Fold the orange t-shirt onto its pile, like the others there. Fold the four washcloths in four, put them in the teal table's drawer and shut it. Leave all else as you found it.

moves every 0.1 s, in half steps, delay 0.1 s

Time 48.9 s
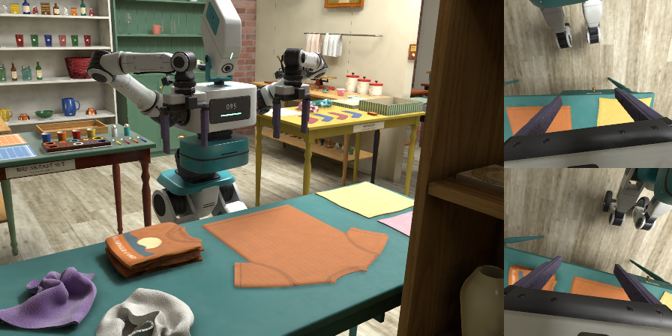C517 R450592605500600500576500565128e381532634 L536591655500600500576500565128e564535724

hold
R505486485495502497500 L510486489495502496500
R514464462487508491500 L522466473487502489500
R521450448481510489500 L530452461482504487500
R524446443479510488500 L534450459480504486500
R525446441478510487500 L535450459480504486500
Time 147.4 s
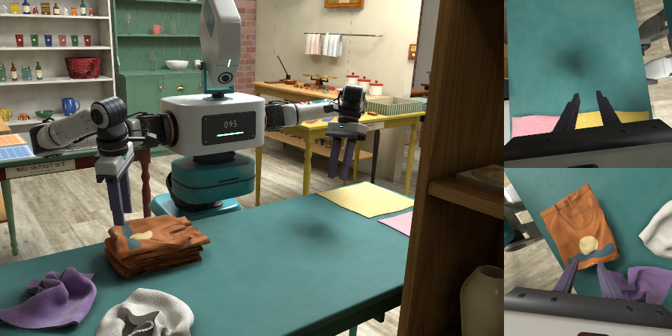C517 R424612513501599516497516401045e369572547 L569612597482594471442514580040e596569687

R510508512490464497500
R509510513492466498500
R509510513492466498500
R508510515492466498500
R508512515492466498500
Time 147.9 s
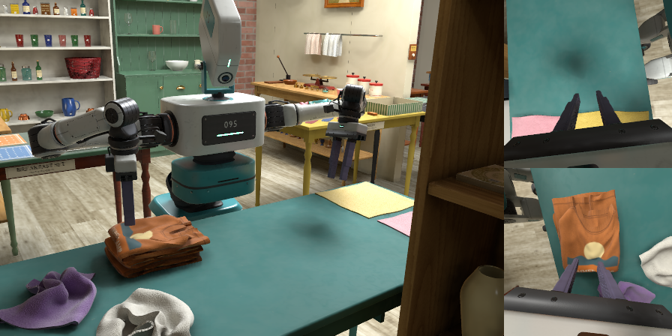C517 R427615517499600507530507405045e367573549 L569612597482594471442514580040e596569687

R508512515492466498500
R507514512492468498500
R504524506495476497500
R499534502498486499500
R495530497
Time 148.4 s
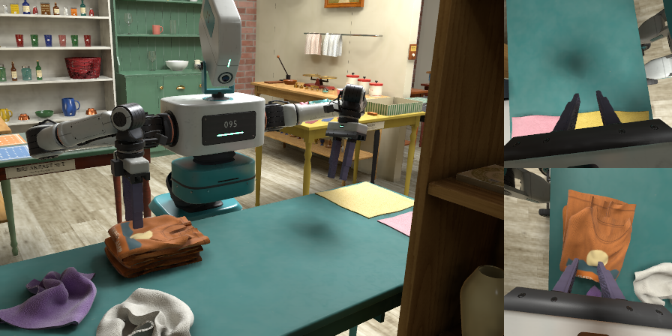C517 R428620520500600500555500416045e364575551 L569612597482594471442514580040e596569687

R490520493
R481512489
R474508485
R473508482
R473512482
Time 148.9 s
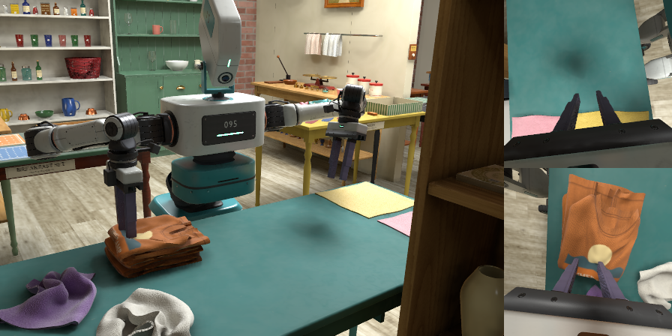C517 R424624517500600500555500417045e362576554 L569612597482594471442514580040e596569687

R474518485
R478522487
R487522491500500500500
R492520494
R495516497
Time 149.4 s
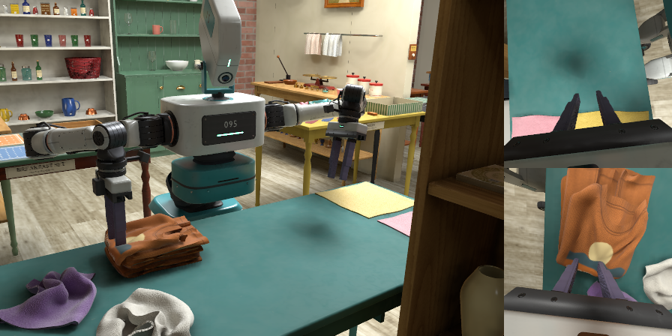C517 R419629514500600500556500417045e359577557 L569612597482594471442514580040e596569687

R495516497
hold
hold
hold
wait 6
R496498500
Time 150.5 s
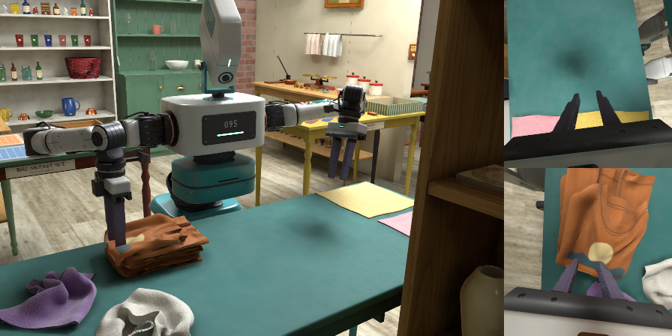C517 R419629513501600499556499417045e359577558 L569612597482594471442514580040e596569687

R496480500
R508462502
R523448507
R538448514
R544456519
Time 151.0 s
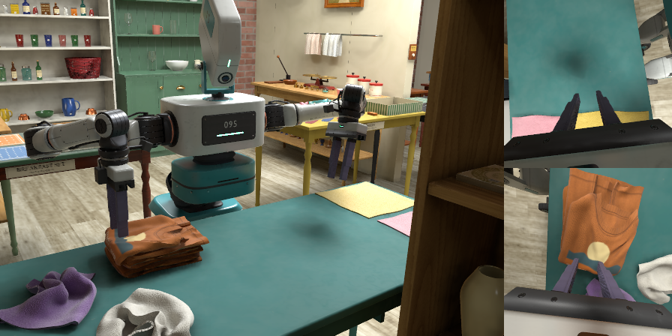C517 R422620514500600500555500417045e361576555 L569612597482594471442514580040e596569687

R531474515e517486484
R511490505
hold
hold
R540510504500514500500
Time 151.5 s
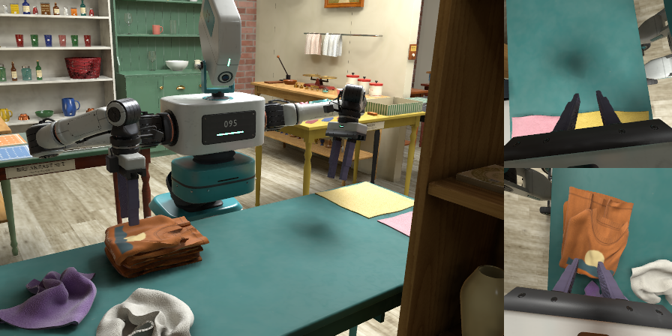C517 R427615517500600500555500417045e365574551 L568612597482594471442514580040e596569687

R581520508500526500500
R594532508500530500500e553484455
R583540507500530500500
R555544505499520497500
R528546502
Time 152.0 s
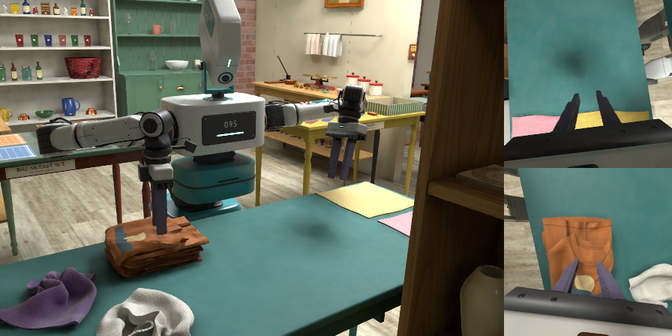C517 R446623519499600500535500406045e376571542 L569612597482594471442514580040e596569687

R511538501
R504526500
R502514501
hold
hold
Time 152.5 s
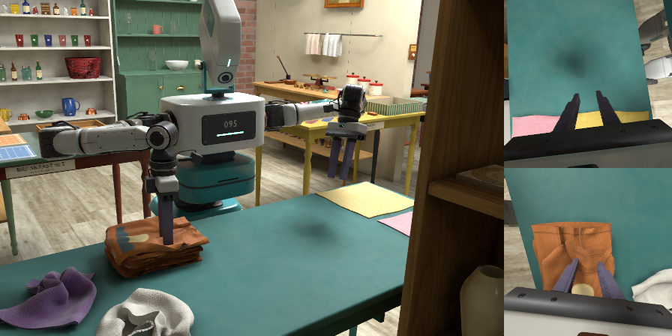C517 R448629519500600499534499406045e377573541 L568612597482594471442514580040e596569687

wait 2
R503506508502496501500
R506502514502492501500
R511502519503488499500
R514504522503486499500
R513504524503486499500
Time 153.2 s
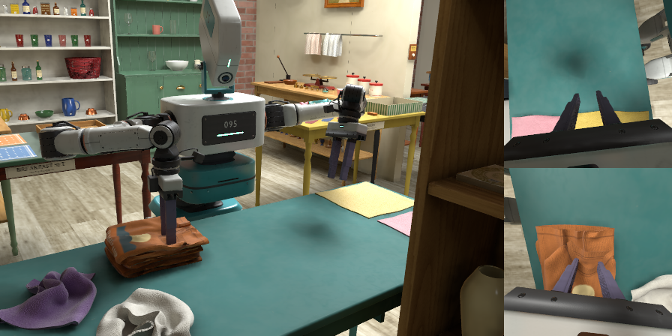C517 R450629522500600499539499408046e377573541 L569612597482594471442514580040e596569687

R513502524503486499500
R513502524503486499500
R513502524502486501500
R512502521502486501500
R511502519501488498500
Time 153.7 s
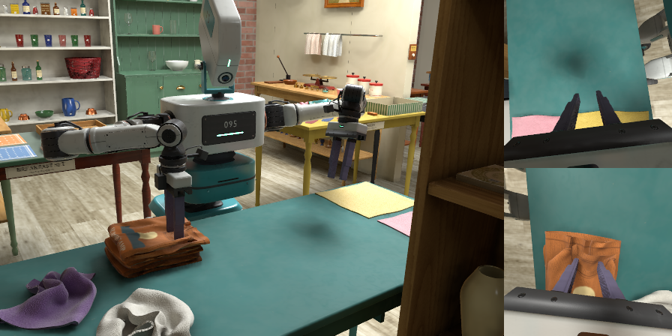C517 R453629528500600500550500413045e379572539 L569612597482594471442514580040e596569687

R508502515501492498500
R505502512502494501500
R504502506502496501500
hold
hold
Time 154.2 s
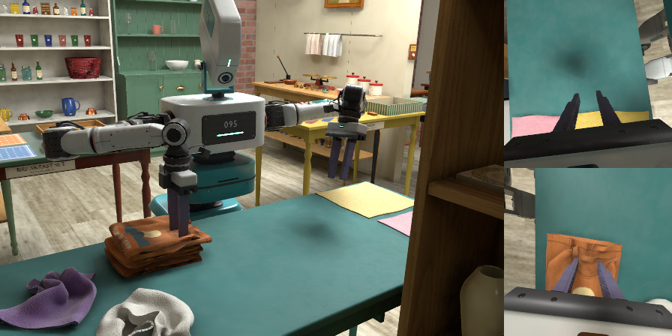C517 R454629531500600500555500417045e381572539 L569612597482594471442514580040e596569687

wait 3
R499486502
R499470502
R497450496
R490438493
R471432481
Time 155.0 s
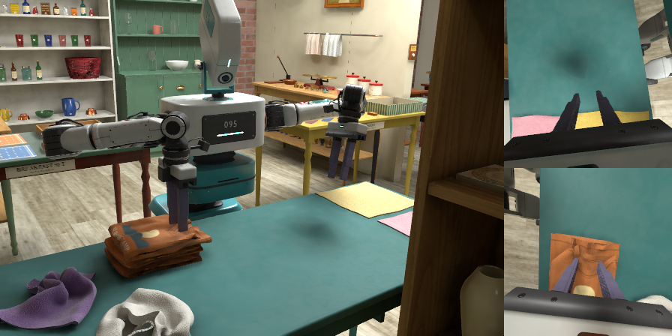C517 R454623531500600500555500417045e381571539 L569612597482594471442514580040e596569687

R452434470e479486516
R437446460e466494524
R433462456e469502523
R454480471e482502514
Re493500505
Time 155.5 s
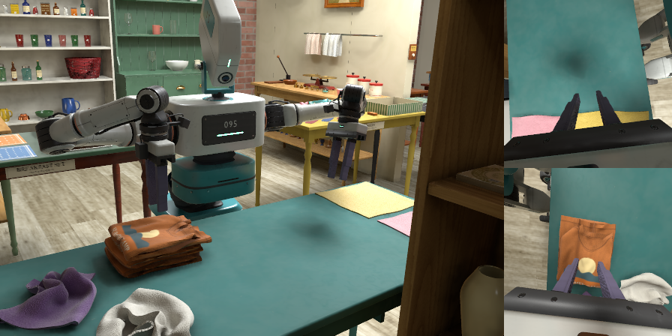C517 R441608522501600500555500417045e375569543 L568612597482594471442514580040e596569687

Le499494502
hold
hold
R486502488500514500490
R473500478500530500500
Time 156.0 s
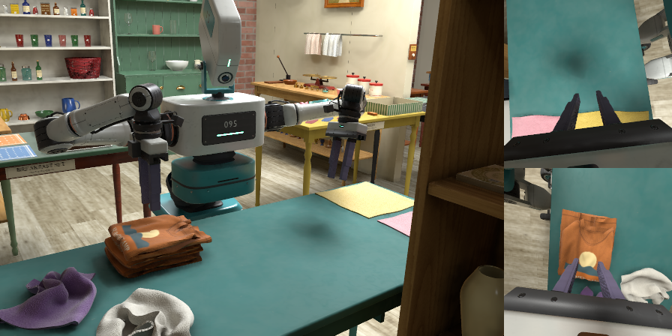C517 R439607521500600500555500417045e374568544 L569612597482594471442514580040e596569687

R468500475500536500500
R469502476500536500500
R469502476500536500500
R469502476499536502500
R471502477499536502500
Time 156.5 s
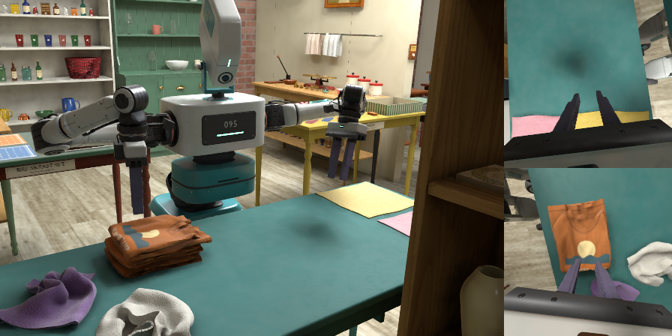C517 R431607514500600501527501404035e370570546 L569612597482594471442514580040e596569687

R471504477500536500500
R473504478500536500500
R473504478498536499500
R475504479497536501500
R474504481499536502500
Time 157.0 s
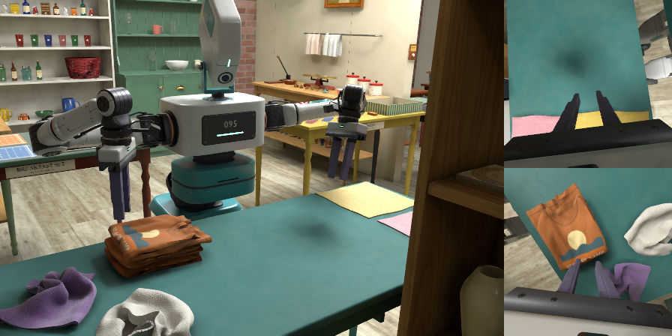C517 R424608508500600500493500400035e368571548 L569612597482594471442514580040e596569687

R474504481500536500500
R474504481500536500500
R475506479497536501500
R475508479496536503500
R473512478496536503500
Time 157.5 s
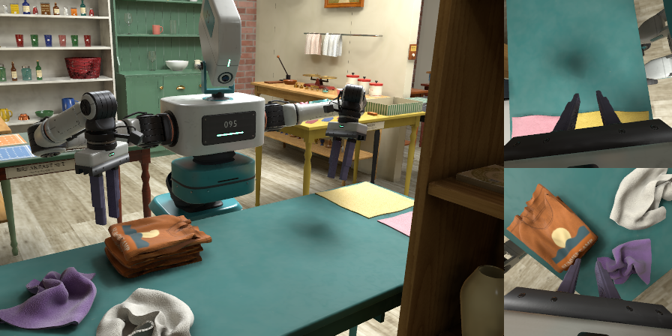C517 R417609502500600500459500409035e367572549 L569612597482594471442514580040e596569687

R472516480496536503500
R474520481496534503500
R477522482496534503500
R483528485497536501500
R486536488497534501500
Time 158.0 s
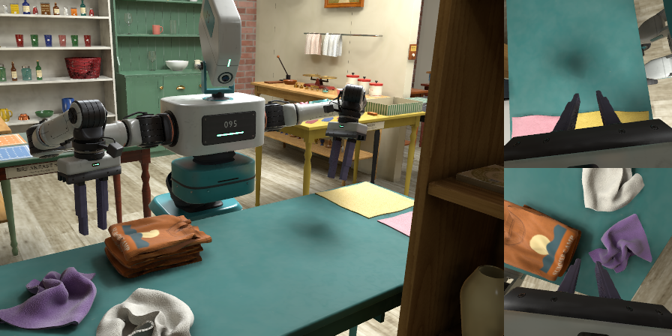C517 R410614497497600497431496427035e365574551 L569612597482594471442514580040e596569687

R489556490498526504500
R493572492498518504500
R495550496497510501500
R498518499
hold
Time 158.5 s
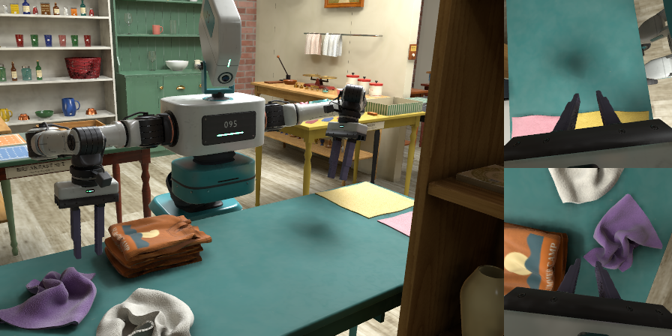C517 R407628494495600497417494444035e363576552 L569612597482594471442514580040e596569687

hold
R500516500
R500530500
R500538500
R500538500
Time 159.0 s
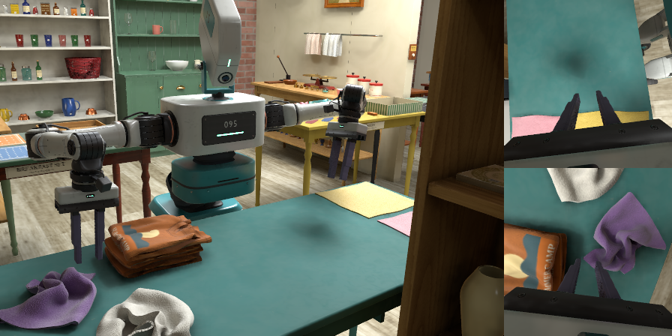C517 R407631494495600496417494444035e363576553 L569612597482594471442514580040e596569687

R500536500
R500532500
R500524500
R500516500
R500510500
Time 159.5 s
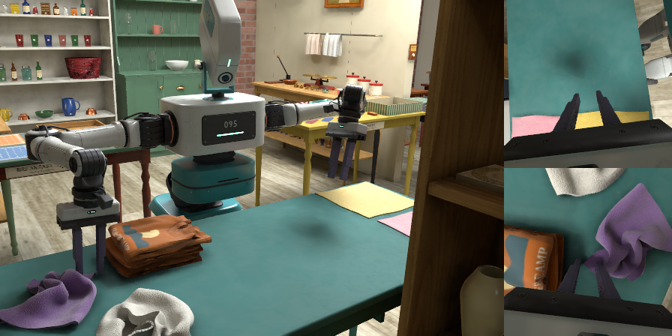C517 R407640494495600496417494444035e362577554 L569612597482594471442514580040e596569687

hold
hold
R495504497503500499493
R491504496
R487504494500500500493
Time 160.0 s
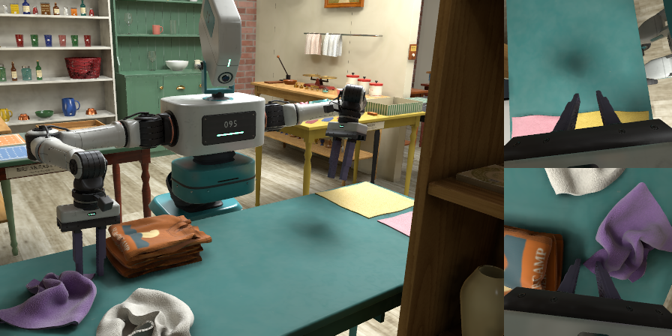C517 R407641494495600496417494444035e362577554 L569612597482594471442514580040e596569687

R487504494
R491504496500500500493
R491504496
R495504497503500499493
hold
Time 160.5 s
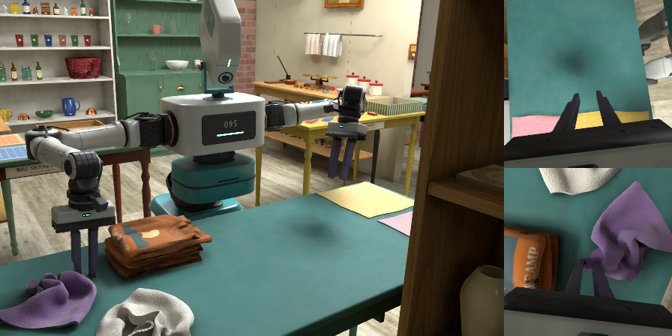C517 R405641492495600496417493444021e362578554 L569612597482594471442514580040e596569687

R500506500500500500494
hold
R499504502500500500497
hold
hold
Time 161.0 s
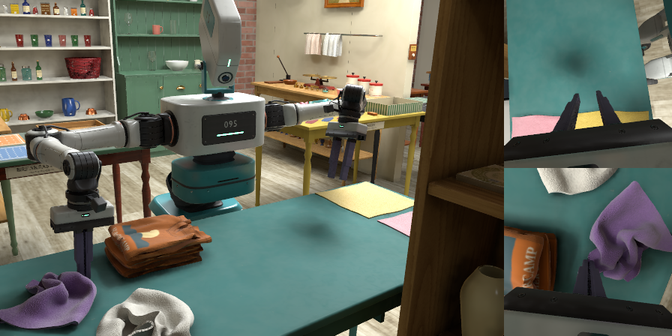C517 R405641492495600496417493444003e362578554 L569612597482594471442514580040e596569687

R495464493498494495500 L500500500499500502510
R487422485494490490497
R486402482490488488500 L500498500496500503500
R490404484488486488500
R493406483488486488500 L500498500498502504500
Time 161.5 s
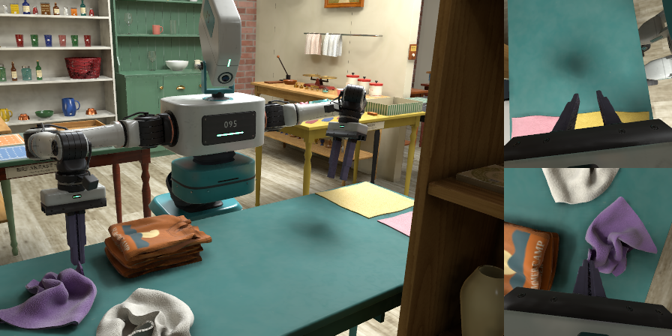C517 R403628490501600491420496440002e360577556 L569612597481593470442514580051e596569688

R494408484487484489500 L498498499498502504500
R496408485484482492500 L500498500497500505500
R498408486478478494500 L498496499498500508500
R501408485476476495500 L499496497498502508500
R502410483474476494500 L500496496496502507500
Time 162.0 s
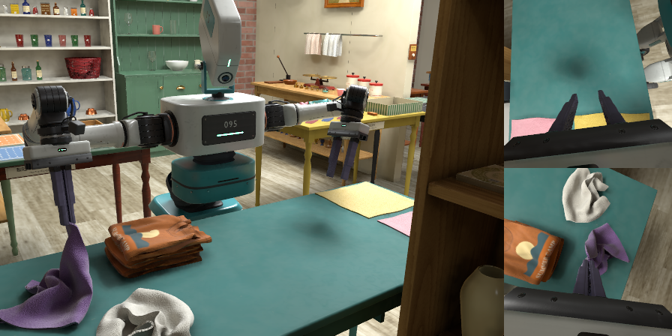C517 R401602485513597478431493428002e360575556 L568611597476592468442513580050e595570690

R503410484474478494500 L500496496496500509500
R505412485474478494500 L500494496496500509500
R507414486475476497500 L500494496496502509500
R508416488475476497500 L498496495497502510500
R512416493473476496500e506482496 L498496495497502510500
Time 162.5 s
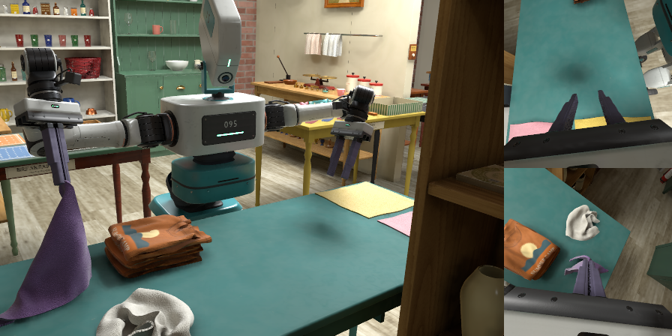C517 R402578481526588460447478418002e362572555 L568609596469588465442511581050e595571691

R519414498473478496500e505480498 L496494494497502512500
R529410505474478498500e509476495 L497494492494502513500
R536410513474476498500e514476489 L497496492493502514500
R544414519474476498500e514478489 L497494492495502515500
R549422524474476498500e510480494 L497494492496502513500
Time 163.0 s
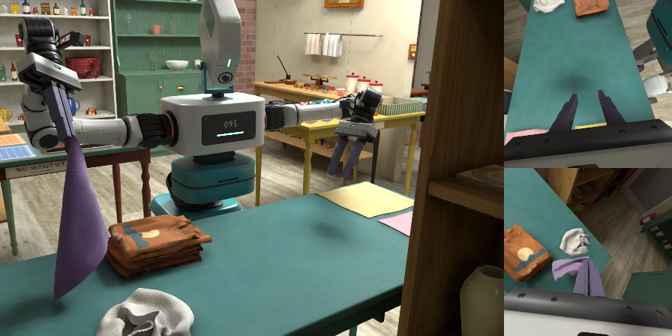C517 R409554482539576447465459416002e364567553 L567608594458583462443508581050e595572692

R554432526474476498500 L495494491494502513500
R556446527476476499500 L495496491494502513500
R559466529480474499500 L496496489494502513500
R562482533487474498500 L495498488494500513500
R567492540496474500500 L495498488496500513500
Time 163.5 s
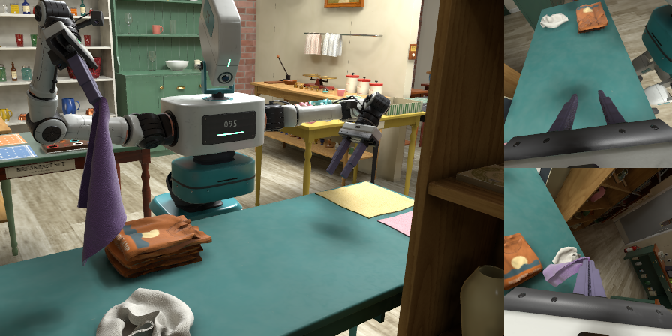C517 R423537490552563442483441421002e366563551 L567607591448575459443506582050e595574692

R577494547499472502500 L495498488495502511500
R585496550502472505500 L495498488495502511500
R589498555502470505500 L493498488495500511500
R594498557503470504500 L491498487494500513500
R596498558503472504500e530476484 L492498485494502513500
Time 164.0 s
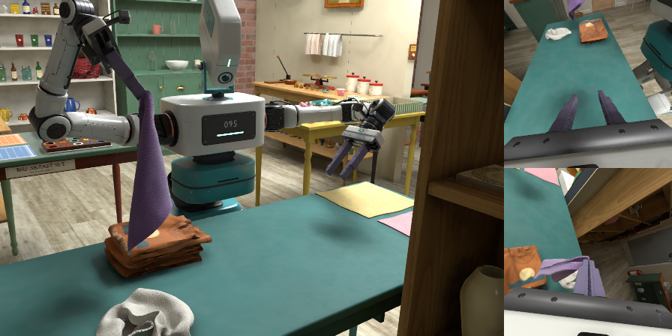C517 R444536503563563456505440420002e371560548 L565606588440566456443504582050e596575691

R596498558503472504500e532474485 L492498485495502511500
R594498559503472504500 L491498487495502511500
R591502556505474503500 L490496488495500511500
R587504554513476502500 L493498488495500511500
R584510552521478502500 L491500487496500509500
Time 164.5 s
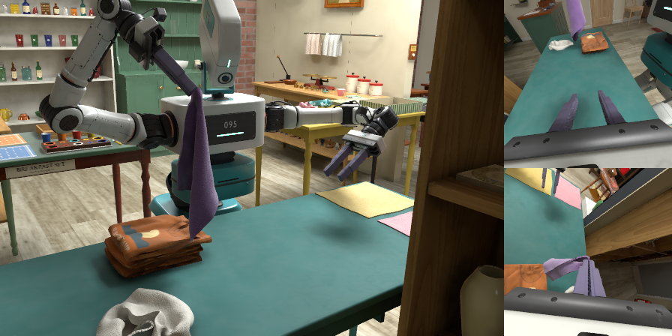C517 R469536519570567475527443422002e381553543 L563605584433557453444502583050e596578689

R582518551528480502500 L491500487496500509500
R579528552530482503500 L490498488496500509500
R579534552530484503500e547496481 L490500488496500509500
R578540549530484503500e545502482 L488500488496500509500
R578546549530482503500e548510479 L488502488496500509500
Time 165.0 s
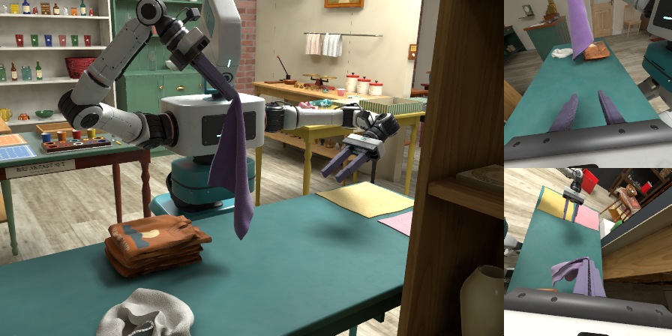C517 R491541534569572504543464417002e396550537 L560605581428549451444501583050e596579688

R578550549531482504500e553518479 L489500486496500509500
R571548546530484503500 L491500487496500507500
R543530526517492502500 L495500493
R513508509
R499498502501500498500
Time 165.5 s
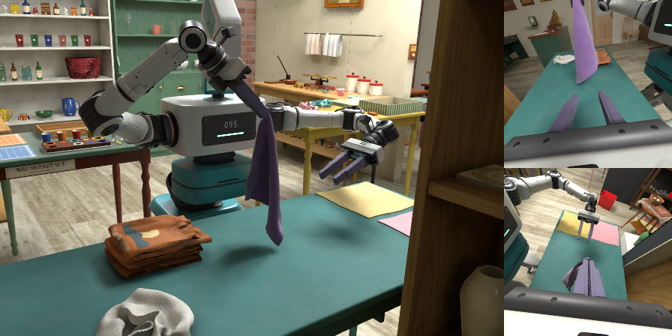C517 R510553545564571531555486418002e409553533 L558606578425543450445500583050e597581686

hold
hold
hold
hold
hold
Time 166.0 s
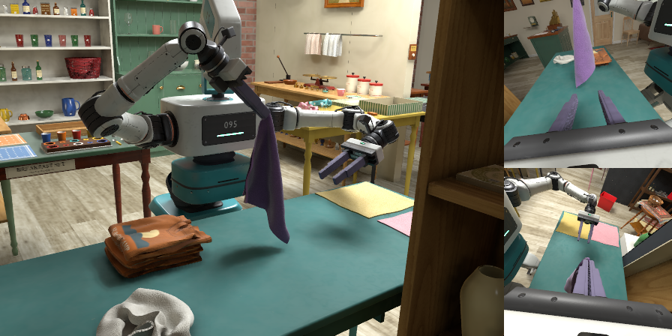C517 R510553546564570531555486418002e408553532 L558605578425543450445500583050e597581686

hold
hold
hold
hold
hold
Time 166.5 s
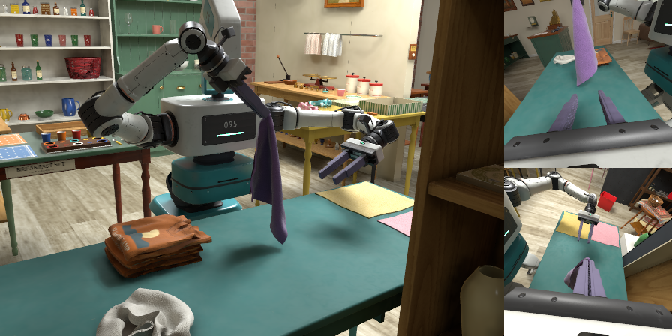C517 R510553546564570531555486418002e408553532 L558605578425543450445500583050e597581686

hold
hold
hold
hold
hold
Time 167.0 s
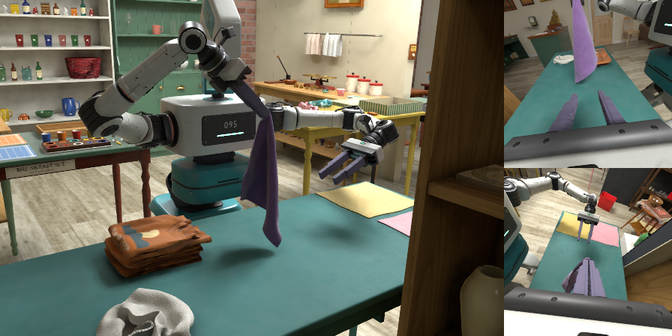C517 R510553546564570531555486418002e408553532 L558605578425543450445500583050e597581686

hold
hold
hold
hold
hold
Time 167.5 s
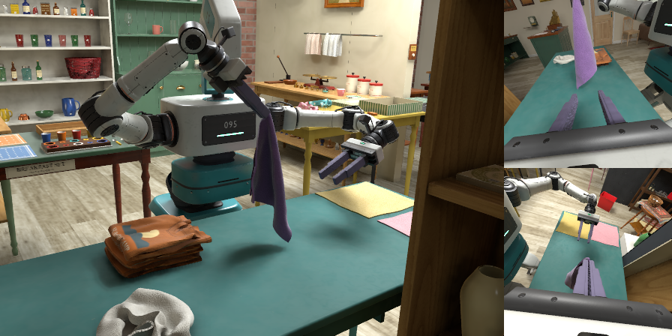C517 R510553546564570531555486418002e408553532 L558605578425543450445500583050e597581686

hold
hold
hold
hold
hold
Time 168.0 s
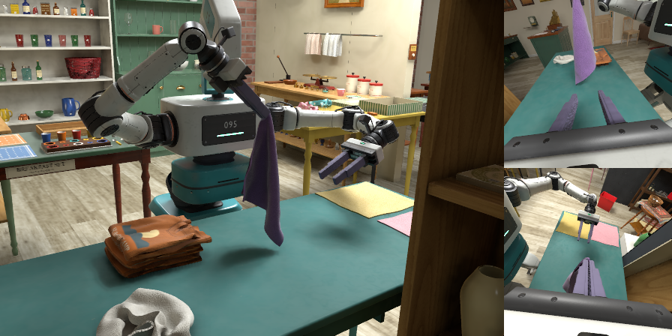C517 R510553546564570531555486418002e408553532 L558605578425543450445500583050e597581686

hold
hold
hold
hold
hold
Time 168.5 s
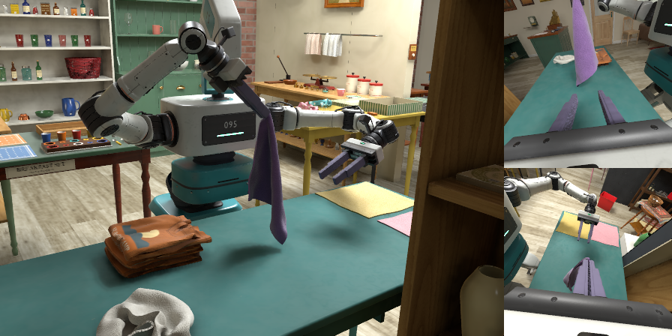C517 R510553546564570531555486418002e408553532 L558605578425543450445500583050e597581686

hold
hold
hold
hold
hold
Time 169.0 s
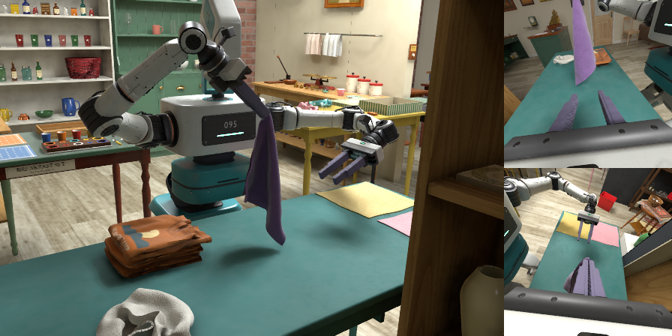C517 R510553546564570531555486418002e408553532 L558605578425543450445500583050e597581686

hold
hold
hold
hold
hold
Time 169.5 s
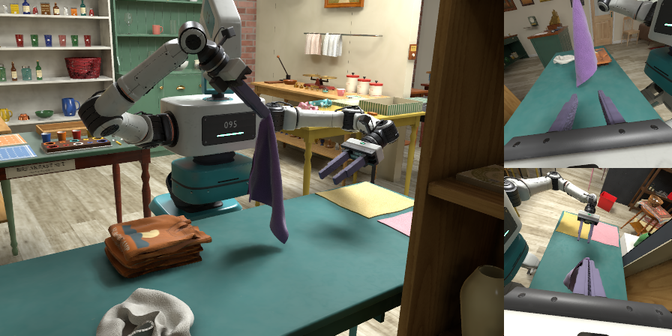C517 R510553546564570531555486418002e408553532 L558605578425543450445500583050e597581686

hold
hold
hold
hold
hold
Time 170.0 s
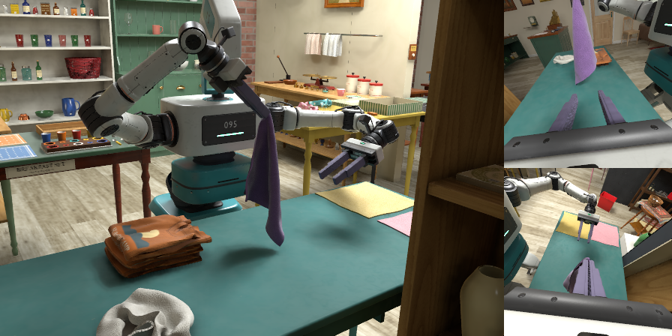C517 R510553546564570531555486418002e408553532 L558605578425543450445500583050e597581686

hold
hold
hold
hold
hold
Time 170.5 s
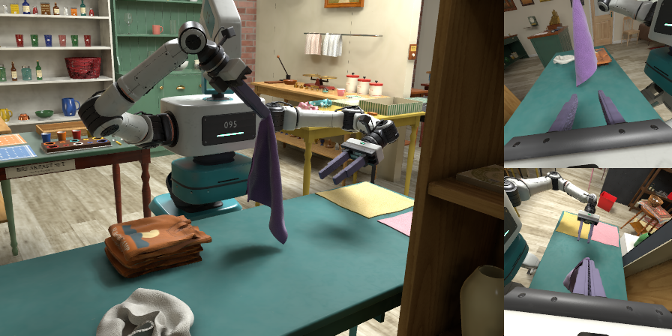C517 R510553546564570531555486418002e408553532 L558605578425543450445500583050e597581686

hold
hold
hold
hold
hold
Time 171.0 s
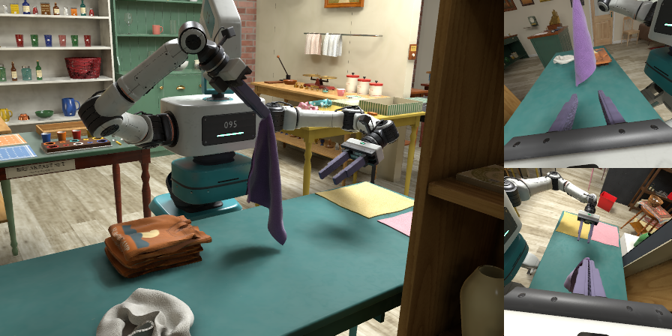C517 R510553546564570531555486418002e408553532 L558605578425543450445500583050e597581686

hold
hold
hold
hold
hold
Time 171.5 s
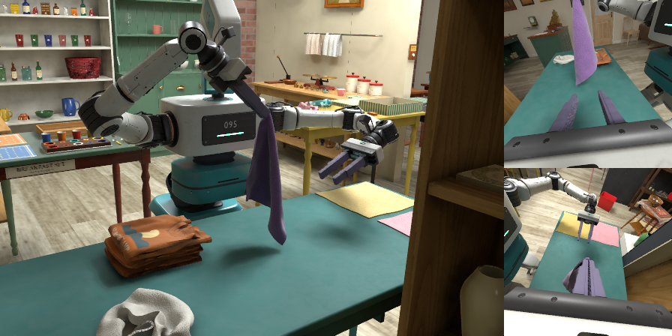C517 R510553546564570531555486418002e408553532 L558605578425543450445500583050e597581686

hold
hold
hold
hold
hold
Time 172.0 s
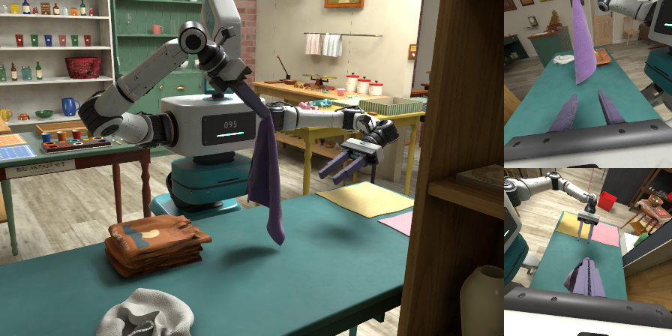C517 R510553546564570531555486418002e408553532 L558605578425543450445500583050e597581686

hold
hold
hold
hold
hold
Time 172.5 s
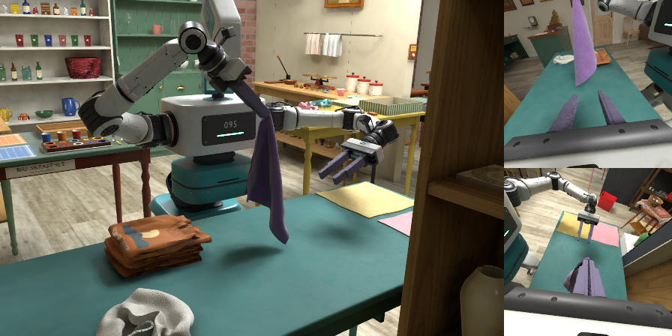C517 R510553546564570531555486418002e408553532 L558605578425543450445500583050e597581686

hold
hold
hold
hold
hold
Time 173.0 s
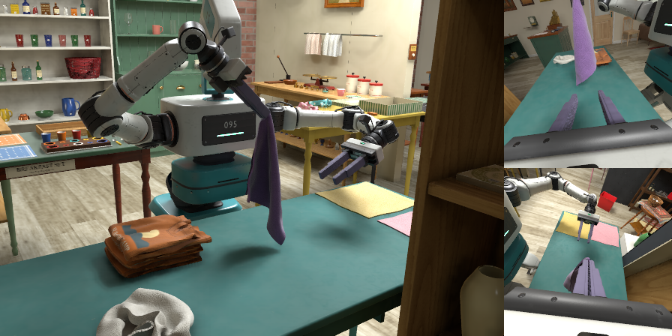C517 R510553546564570531555486418002e408553532 L558605578425543450445500583050e597581686

hold
hold
hold
hold
hold
